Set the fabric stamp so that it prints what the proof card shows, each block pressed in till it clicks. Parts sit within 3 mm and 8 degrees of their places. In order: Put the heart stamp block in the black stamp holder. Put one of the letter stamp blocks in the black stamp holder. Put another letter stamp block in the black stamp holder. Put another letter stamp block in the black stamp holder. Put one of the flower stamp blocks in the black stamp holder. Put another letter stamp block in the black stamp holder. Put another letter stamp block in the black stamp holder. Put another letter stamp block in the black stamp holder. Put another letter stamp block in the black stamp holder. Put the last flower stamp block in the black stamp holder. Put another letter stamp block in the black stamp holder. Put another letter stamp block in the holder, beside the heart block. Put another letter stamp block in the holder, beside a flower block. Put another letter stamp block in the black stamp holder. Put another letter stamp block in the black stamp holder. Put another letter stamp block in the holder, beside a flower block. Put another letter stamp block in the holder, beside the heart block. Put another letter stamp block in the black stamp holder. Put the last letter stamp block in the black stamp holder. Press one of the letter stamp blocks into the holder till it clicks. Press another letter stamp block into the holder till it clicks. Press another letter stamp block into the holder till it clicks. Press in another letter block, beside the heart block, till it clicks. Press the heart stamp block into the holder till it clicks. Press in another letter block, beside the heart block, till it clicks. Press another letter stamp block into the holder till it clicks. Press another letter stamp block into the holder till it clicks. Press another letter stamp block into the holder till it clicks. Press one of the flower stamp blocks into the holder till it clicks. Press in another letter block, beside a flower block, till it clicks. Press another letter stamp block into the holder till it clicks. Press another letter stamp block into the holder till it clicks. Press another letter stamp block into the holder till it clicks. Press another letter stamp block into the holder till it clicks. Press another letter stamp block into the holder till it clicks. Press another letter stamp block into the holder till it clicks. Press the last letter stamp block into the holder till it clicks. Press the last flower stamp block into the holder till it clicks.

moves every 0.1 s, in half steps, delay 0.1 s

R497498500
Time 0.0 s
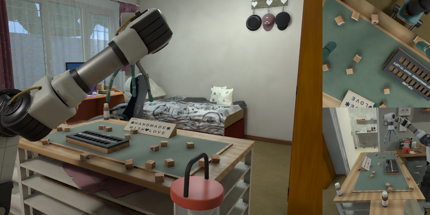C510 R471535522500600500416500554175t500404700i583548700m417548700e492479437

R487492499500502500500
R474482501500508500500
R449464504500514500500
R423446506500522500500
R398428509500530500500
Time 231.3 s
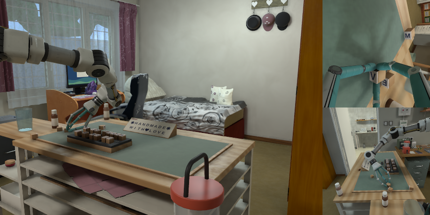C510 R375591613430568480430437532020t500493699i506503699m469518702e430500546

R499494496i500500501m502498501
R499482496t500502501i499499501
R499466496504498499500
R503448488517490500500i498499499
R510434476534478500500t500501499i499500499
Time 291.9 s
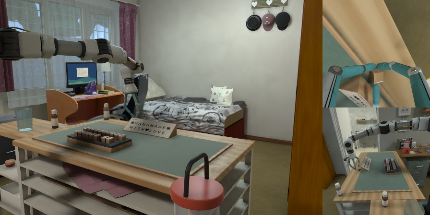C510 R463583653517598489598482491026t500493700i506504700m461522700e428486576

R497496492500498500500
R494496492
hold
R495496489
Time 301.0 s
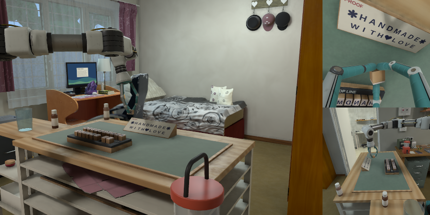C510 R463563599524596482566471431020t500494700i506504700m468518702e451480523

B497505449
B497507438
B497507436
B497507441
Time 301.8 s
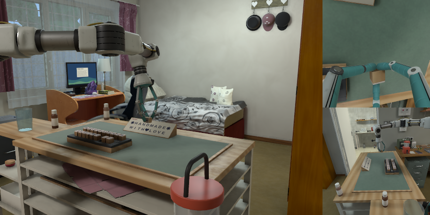C510 R488563551518596477545471416020t500494700i506504700m468518702e456480481

hold
hold
hold
hold
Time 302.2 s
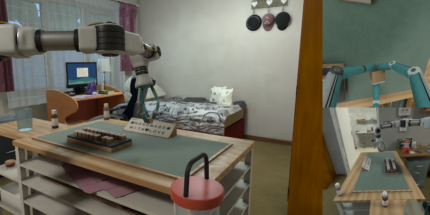C510 R489563551518596476545471416020t500494700i506504700m468518702e456480481

hold
hold
hold
R491506509
R484520522500502497500
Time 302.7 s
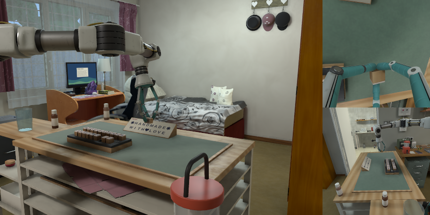C510 R489563551518595476545471416020t500494700i506504700m468518702e456480481

R471538543503502493500
R461554562505504489500
R452570577508506487500
R446582583510506486500
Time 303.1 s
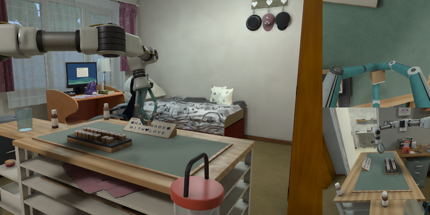C510 R486568556520595477543470415020t500494700i506504700m468518702e456481486

R452592571510506486500
R462594554508504487500
R476582532
R486564515504502495500
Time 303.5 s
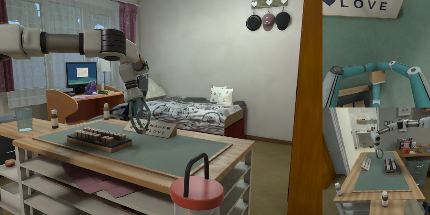C510 R480582568526594480538471412020t500494700i506504700m468518702e455484497

R492538503
R496518498
hold
hold
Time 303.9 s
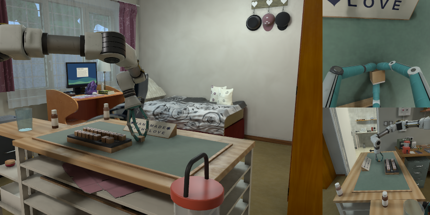C510 R478590570528594481537471412020t500494700i506504700m468518702e454485502

hold
Rt500499499i499499499m495503500
Rt500498500i499498499
Rt500499500m494503501
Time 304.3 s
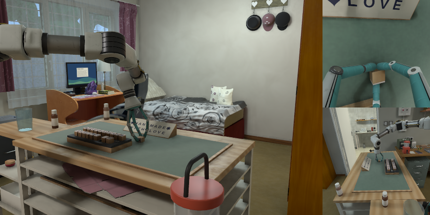C510 R478590571528594481537471412022t500493700i506504700m466520702e454485502

Ri500499500m496502500
Rt500501499m498501499
Ri500501500m498501499
Rm498501499
Rm498501499
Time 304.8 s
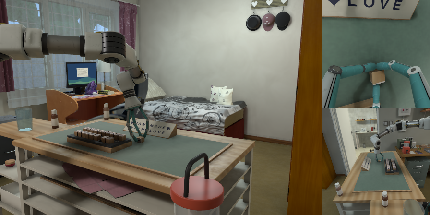C510 R478590571528594481537471412026t500493699i506503700m461522701e454485502

Rm498501499
Rm499501499
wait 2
R500480500
R501464502503502500500
R502450499515514497500
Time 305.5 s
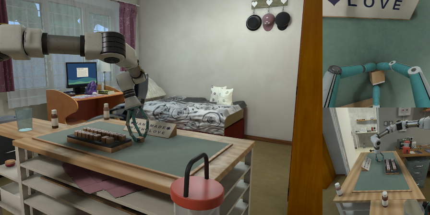C510 R478590571528594481537471412028t500493699i506504700m459524700e454485501

R500448490530530493500
R502454479551550488500
R504462468570568487500e510476370
R505472459582580491500e502478348
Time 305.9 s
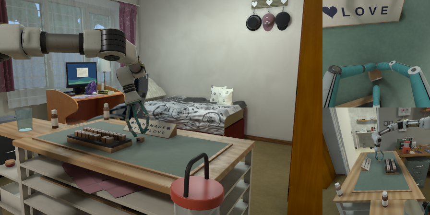C510 R479583571529595490525482405028t500493699i506504700m459524700e456483493

R506480457589586498500e493484343
R505488455593586507500e483494342
R506494457595584513500e474504347
R505500455597582522500e464522346
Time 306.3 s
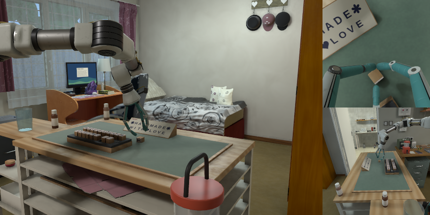C510 R481580567535592519482526405028t500493699i506504700m459524700e456479470

R506504454596578527500
R506508457589568532500e447568364
R505510462579556532500e443582379
R503514470561542527500
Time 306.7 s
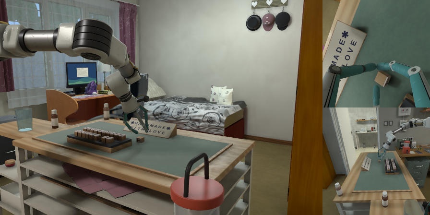C510 R483579562538579547443561444028t500493699i506504700m459524700e450484446

R500514480544528520500
R499510488525516511500
hold
hold
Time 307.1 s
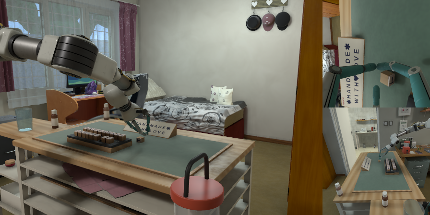C510 R484581559539569561427564475028t500493699i506504700m459524700e442496432

hold
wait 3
R497500502
hold
hold
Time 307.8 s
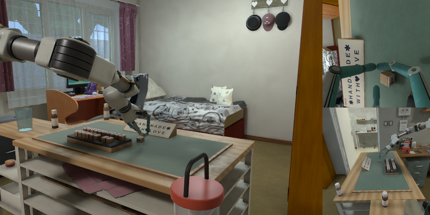C510 R484581559539568562426564477028t500493699i506504700m459524700e441497432

R497498502
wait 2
R487504507
R478512511
R472524515
R469532515498500501500
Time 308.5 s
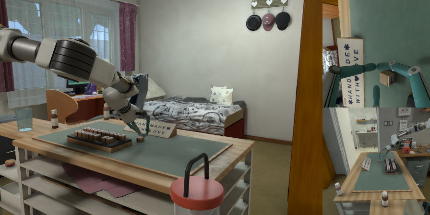C510 R483582559539568562426564477028t500493699i506504700m459524700e441498432

R475536513
R481536508
R489532505
R492526503
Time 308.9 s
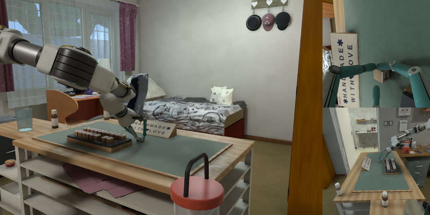C510 R480587561539568562426563477028t500493699i506504700m459524700e441503434

R494518502
hold
hold
hold
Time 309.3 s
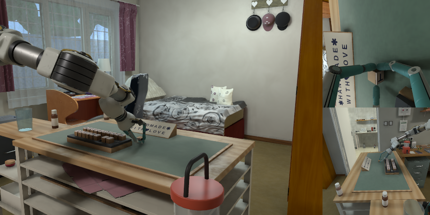C510 R479591561539568562426563476028t500493699i506504700m459524700e441505434

hold
Rm505497500
Rm502498501
Rm502499501
Rm502499501
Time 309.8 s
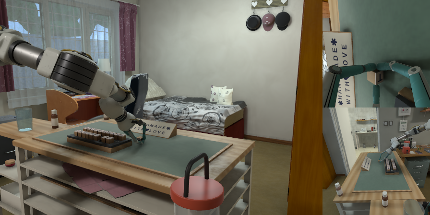C510 R479591561539569562426563476026t500493699i506504700m461522701e441505435

hold
Rm503498500
Rm503498500
Rm503498500
Rm503498500
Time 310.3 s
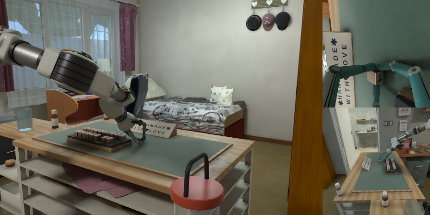C510 R479591561539569562426563476023t500493699i506504700m465520701e441505435

Rm503498500
Rm503498500
Rm503498500
Ri499499500m503499501
hold
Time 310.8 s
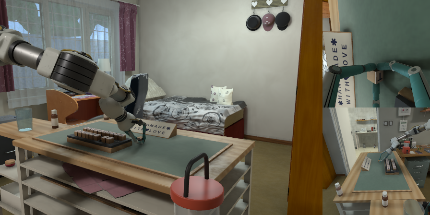C510 R479591561539569562426563476021t500493699i506504700m468518701e441505435

R497496502t500501501i498498500
R498482501501502502500i497499499
R496466501501502504500t500502500i497499499
R490448497502508516500
